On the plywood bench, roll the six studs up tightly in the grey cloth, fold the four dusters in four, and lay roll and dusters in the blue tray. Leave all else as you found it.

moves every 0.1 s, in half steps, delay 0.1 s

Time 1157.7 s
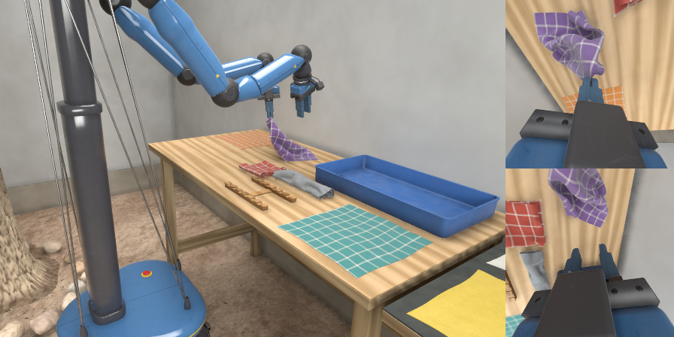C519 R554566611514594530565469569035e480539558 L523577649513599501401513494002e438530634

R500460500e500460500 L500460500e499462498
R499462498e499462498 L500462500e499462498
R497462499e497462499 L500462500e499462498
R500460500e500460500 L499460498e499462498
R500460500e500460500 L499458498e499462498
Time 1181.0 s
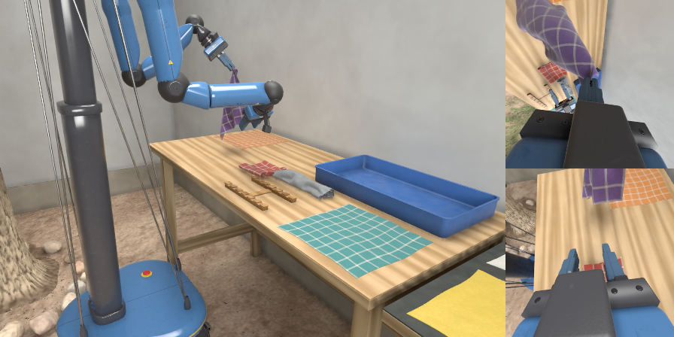C519 R498577601465564568585492552045e444533536 L483528651567574496573436524002e386533628

R498500510497494499500 L499506498501510502500
R497498512497492499500 L497506497501510502500
R497498512500492500500 L497504497501512502500
R497498514500492500500 L497504499502514504500
R497498514498490501503 L497506499500514504500
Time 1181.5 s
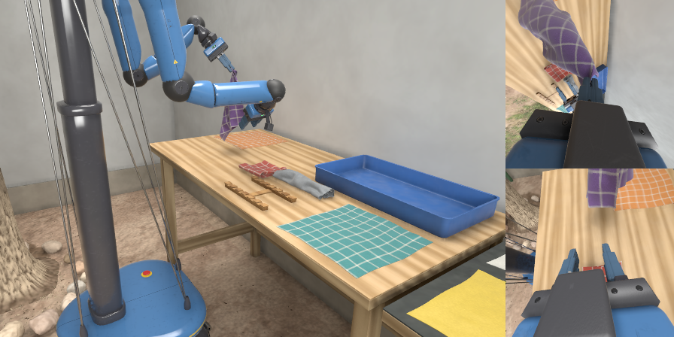C519 R498577604460565564581493558045e447533538 L482529651564576489576437516002e387533629

R497498514496490502500 L497506499499516503500
R498498516497490499500 L497506497501516502500
R498498516497490499500 L497508497501516502500
R496498517498490501500 L497508497501516502500
R496498517498490501500 L495506498500518500500
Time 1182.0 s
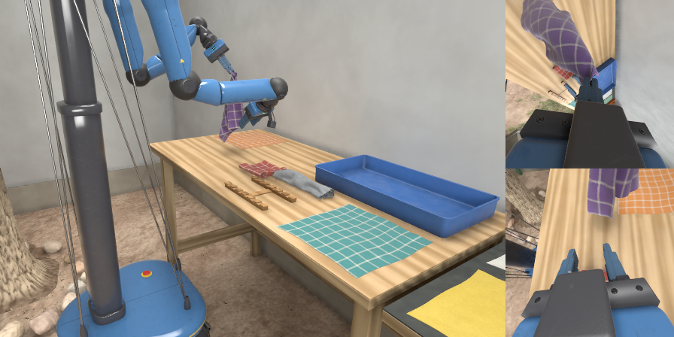C519 R497577608454566559575494566048e452532541 L481531651560577480579439504002e389533631

R498498516498488501500 L496506500498518501500
R499498518499488503500 L497506499499516503500
R497500519499490503500 L498506496500516500500
R496498517500490500500 L497508497500518500500
R496498515500488500500 L495508498500518500500
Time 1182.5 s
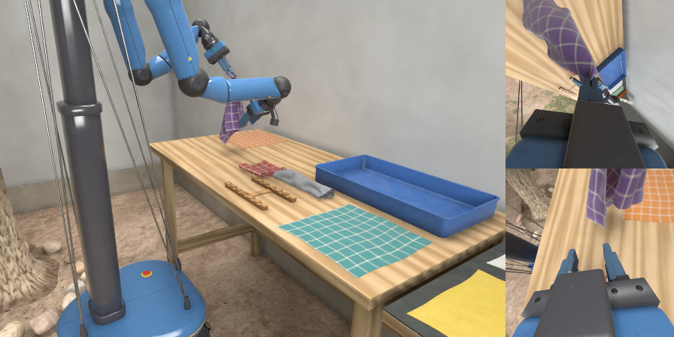C519 R497577613447566553568497573048e457530546 L481533650556578471579440491002e391532633

R498498516499490503500 L497506497499516498500
R498498516499490503500 L497506499499516498500
R497498514501490502500 L497506499499516498500
R497500514501490502500 L497506499497514499500
R497498514498492501500 L497506497499514498500
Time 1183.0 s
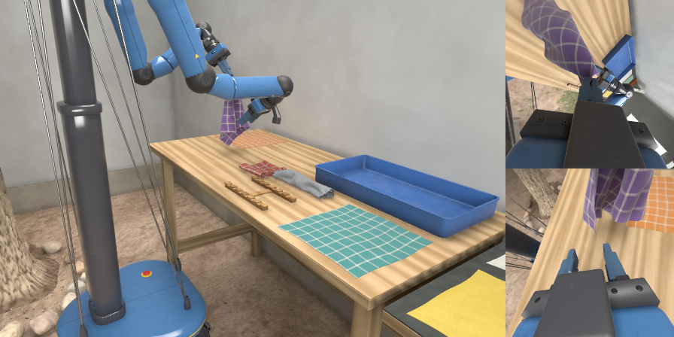C519 R496576618441566547560498580048e463528550 L480535650551577462576438479002e392532635

R497498512498492501500 L497506497499514498500
R499498512501492502500 L497504499499512498500
R499498512501494502503 L497504499499510498500
R498498510501494502500 L497504499499510498500
R499500507501494502500 L497502499499508498500
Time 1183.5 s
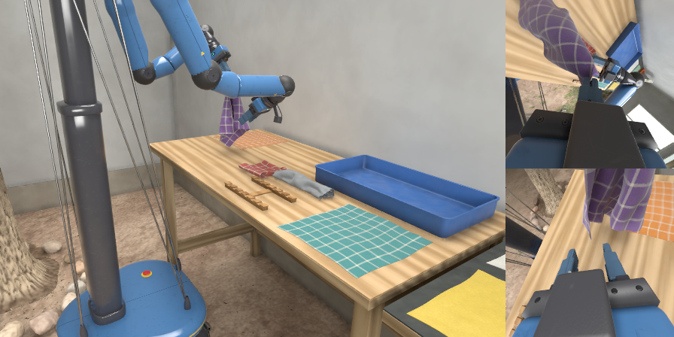C519 R495576621436565542554499584048e467525554 L479537649548575455572437471002e393531636

R499500507500496500500 L499502498499506498500
R499498507500496500500 L499502498499506498500
L499500498500504500500
hold
hold
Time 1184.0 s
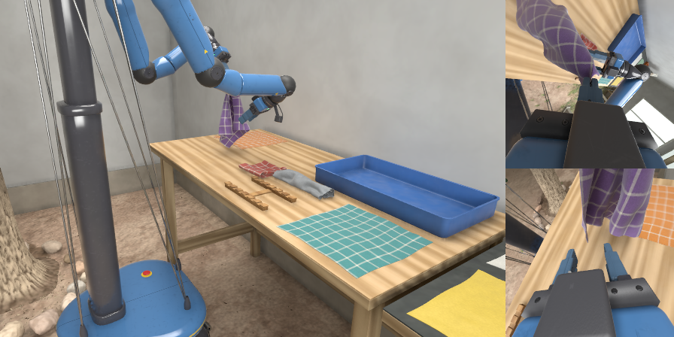C519 R495576623434564539550499586051e469524556 L479538649546574451569436467002e394531637

hold
hold
hold
hold
hold
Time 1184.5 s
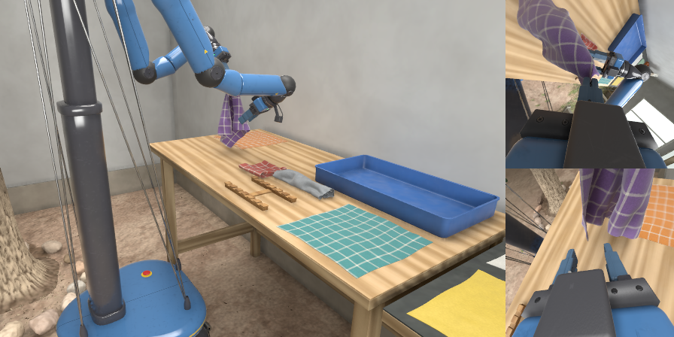C519 R495576623434564539550499586051e469524556 L479537649546575451569436467002e394531637

R499500498500500500497
R499502498502502504500
R497504499502502505500
R496504502506504508496
R496506502508504509496
R494508501507504510500
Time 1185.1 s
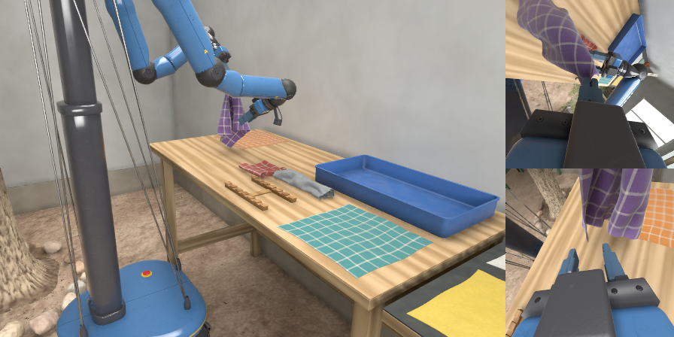C519 R495577623432559543552499585044e469524556 L479538649546575451569436467002e394531637

R492508501507504512497
R490508502507504512500
R490508502507504512500
R490510502507504512500
R490510502509504511496
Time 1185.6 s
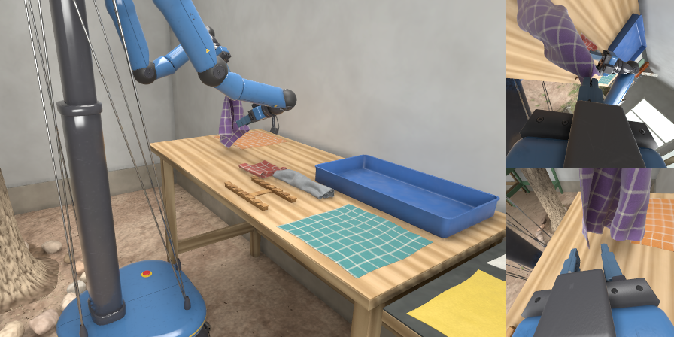C519 R492580624427548549556499583041e471523556 L479538649546575451569436467002e394531637

R488510503507504512500
R488510503507504510500
R489510505505502507500
R489508505502500505500
R487508506502500504500
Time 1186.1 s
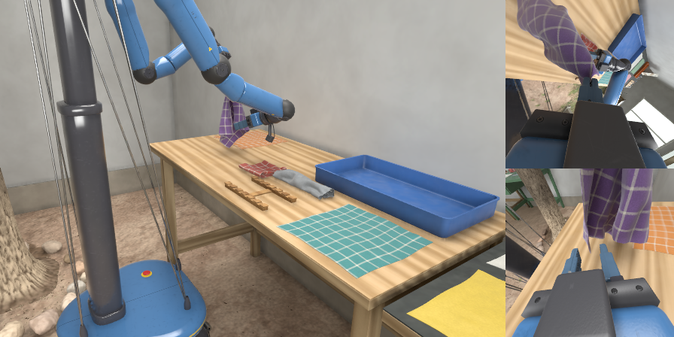C519 R489583625425538554558499582037e473521557 L479538649546575451569436467002e394531637

R484510509
R482510510503500501500
R481510511
R480510513501500502500
R479510516
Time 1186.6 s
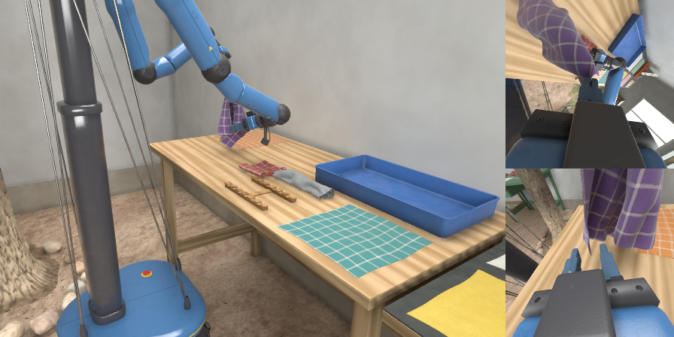C519 R485585627424536554558499582037e473521559 L479538649546575451569436467002e394531637

R482508514501500502500
R484508514
R485506511
R489504509
hold
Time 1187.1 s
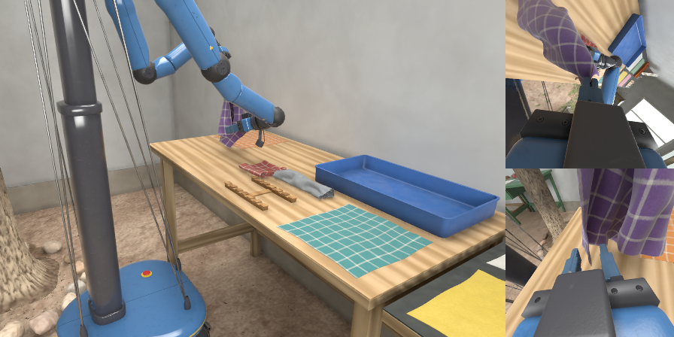C519 R480588631423534554558500582037e473520561 L479538649546575451569436467002e394531637

hold
hold
hold
R500500500501500502488
hold
hold
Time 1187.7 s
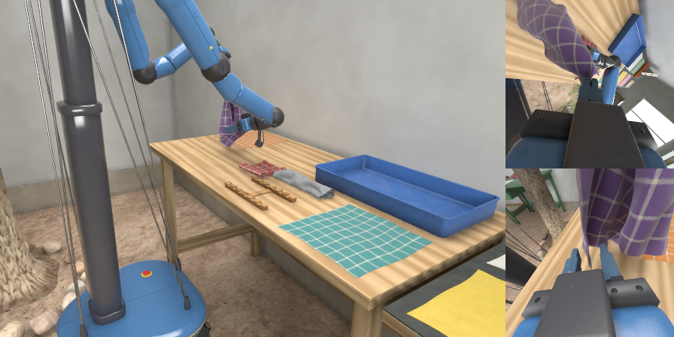C519 R479588632423534555558500582037e473520562 L479538649546575451569436467002e394531637

hold
R497498499500500500488
hold
hold
R500500500500500500487
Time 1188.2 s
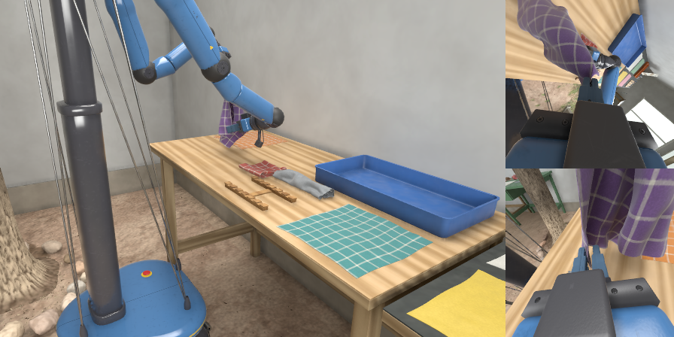C519 R479588632423534555558500582013e473520562 L479538649546575451569436467002e394531637

hold
hold
hold
hold
hold
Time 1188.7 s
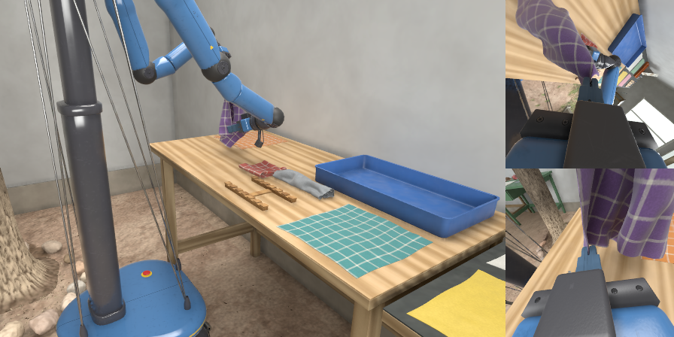C519 R479588632423534555558500582002e473520562 L479538649546575451569436467002e394531637

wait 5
R502496499500500496500 L496498502498496501500
R504490500499500494500 L493498503496492502500
R507486501499500494500 L491500504497488503500
R507484501499500492500 L491500504497486503500
R509482500500502489500 L489500505497484503500
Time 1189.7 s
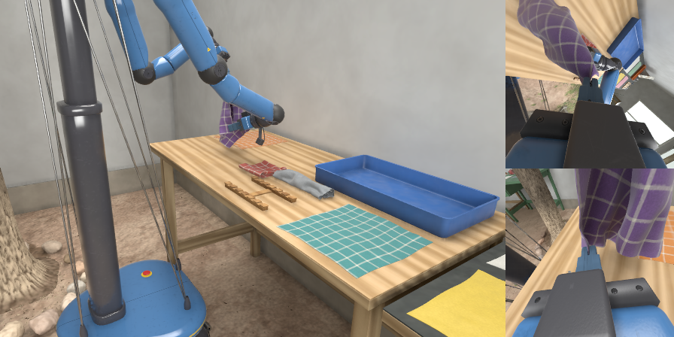C519 R480586632425537554558498582002e470522560 L478537650547574453572437472002e393531636

R510482502500502489500 L487498506495484504500
R512480501499500487500 L485498505493482505500
R512476503499500487500 L485500505493480505500
R512476503498500486500 L485500506493478505500
R512474503500500485500 L484498509493476505500
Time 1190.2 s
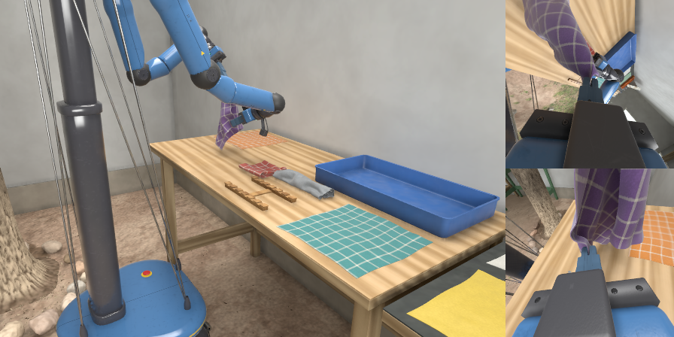C519 R484581632430546555558492581002e465525556 L474537651551574457578439488002e388532633

R512474503499500483500 L482500508493476505500
R512474503499500483500 L482498508492476506500
R515474504499500483500 L484498507491474504500
R515474504497500484500 L484500507491474504500
R513474505496500482500 L482500508491474504500
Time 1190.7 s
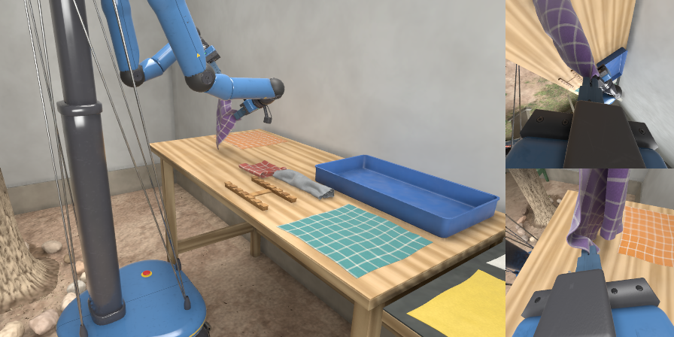C519 R487573633438557554556484581002e461527554 L470537653557574465581443511002e383533630

R513476505498500481500 L484498507491474504500
R513476505498500481500 L484500507490476502500
R513474505499500483500 L484500507490476502500
R513476505499500483500 L484500507490476502500
R513480505498500481500 L485500506490478502500
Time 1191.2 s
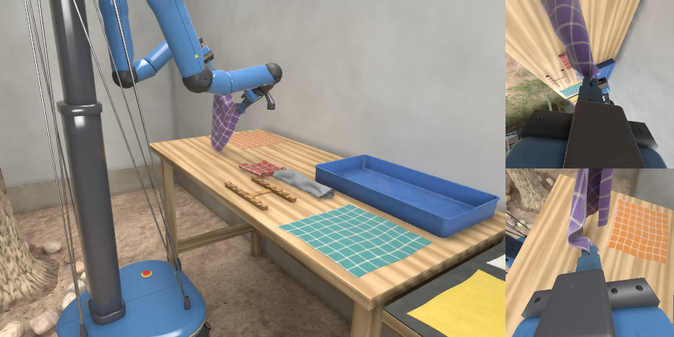C519 R491567635449568553553477582002e459528553 L465537655562573472577447536002e377534625

R511480506498500481500 L485500506492480501500
R510480507497500484500 L487498506492480501500
R510482507497500484500 L487500506492480501500
R510484509499500483500 L487502506492480501500
R510484509498500481500 L487502506491480500500
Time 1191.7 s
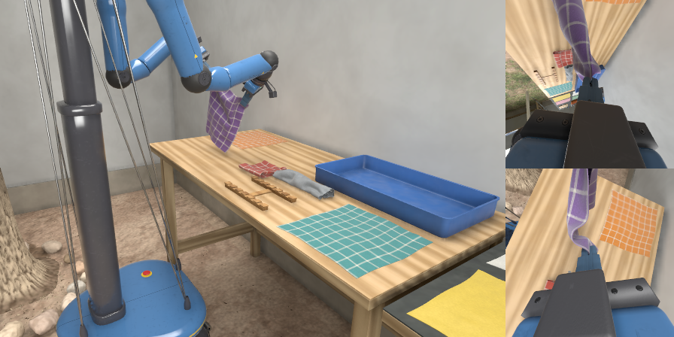C519 R494561636462577551549470582002e458528554 L461537657566572479569452554002e372534621

R510484509498500481500 L487504506491480500500
R508484509497502479500 L487506506492480501500
R508484509497502479500 L487508506492480501500
R508484509497500479500 L487508506491480500500
R507484512497500477500 L487508506491480500500
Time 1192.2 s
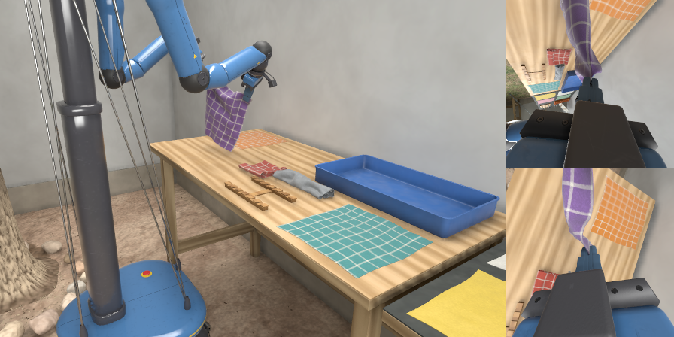C519 R497557639477584549543463582002e456528555 L458539659569571486557458570002e368533616

R507484512497500477500 L488508507491480500500
R507484512497500479500 L487510506491480500500
R507486512497500479500 L487510506490480498500
R507486512497500477500 L487512506490480498500
R507486512497500479500 L489512505491482500500
